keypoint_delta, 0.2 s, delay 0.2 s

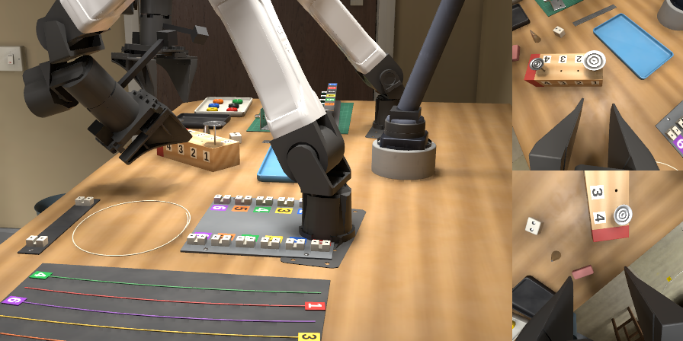R -159 253 1310, -7 99 -11, -64 -13 -76, 75. L -123 264 1096, 49 73 49, 58 15 -80, 40. Camera 343, 0 29 96, 100 1 0

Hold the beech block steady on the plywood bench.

R496506459506500492497498499 L506517507521473518508486509
